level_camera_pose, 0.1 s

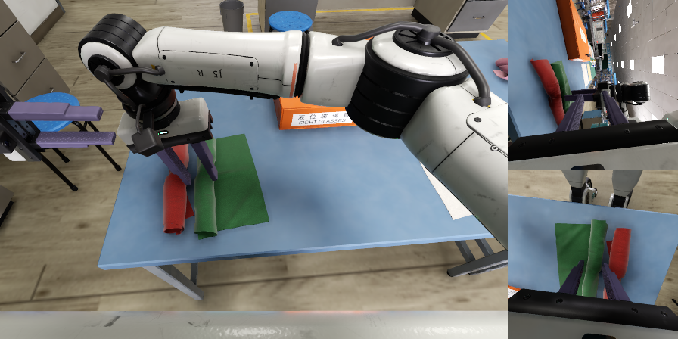R -110 398 265, 16 99 2, -98 16 -9, 45. L -260 285 288, 99 9 9, 9 -100 1, 46. Base. Head 0 55. Camera 453, 0 82 57, 100 0 0
R473600316516599502402516491045 L435571322599509509509400501046 B500500500 E500500

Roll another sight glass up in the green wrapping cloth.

R473603316515599501402515491045
